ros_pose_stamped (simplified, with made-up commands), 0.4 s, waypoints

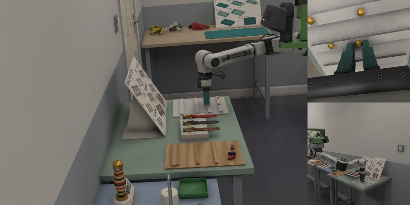R 807 -192 25, 0 0 -100, -22 97 0, 20. Base. Camera 489 1775 805, 27 -89 -36, -96 -26 -9
pose: {position: {x: 0.8066, y: -0.1924, z: 0.0247}, orientation: {x: 0.112, y: -0.994, z: -0.002, w: 0.001}}
gripper: {position: 0.0198}
base: {forward: 0.0000, left: 0.0000, turn_left: 0.000}

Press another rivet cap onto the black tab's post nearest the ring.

pose: {position: {x: 0.8061, y: -0.1921, z: 0.0225}, orientation: {x: 0.116, y: -0.993, z: -0.002, w: 0.001}}
base: {forward: -0.0001, left: 0.0004, turn_left: 0.000}
